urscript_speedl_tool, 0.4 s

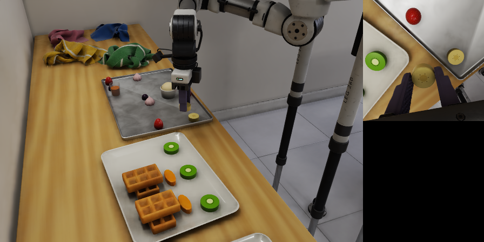R 2 482 827, 0 100 0, 23 0 97, 33. Base. Camera 583, -1 55 84, 100 2 0

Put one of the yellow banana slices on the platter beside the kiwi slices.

speedl(in_tool([-0.082, -0.219, 0.039, 0.00, 0.01, 0.17]), a=5)
rq_move(179)
set_base([0.000, 0.000, 0.000])
